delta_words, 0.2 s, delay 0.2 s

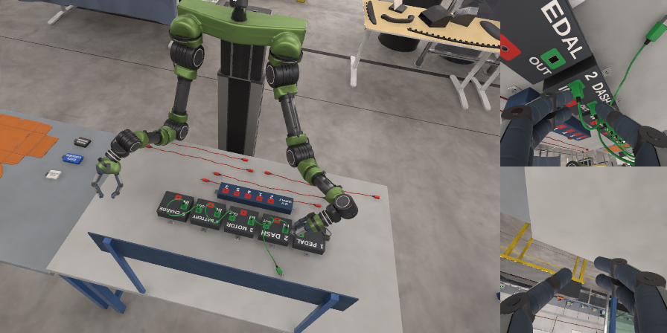R -499 1039 657, -4 72 -69, 93 28 23, 27, tips 0 -23 146, 12 21 147, -12 21 146. L 280 1084 558, -47 86 20, -67 -19 -72, 27, tips 0 22 145, 12 -21 147, -12 -22 147. Base. Camera 1203, 6 78 63, 100 -8 0

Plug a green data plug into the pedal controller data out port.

R down 1 near 1 tipaway 0 open 1t500500500i500500500m500500500 L left 7 up 3 near 35 tipnear 17 cw 4 tipright 12 close 1t500500500i500500500m500500500 B500500500
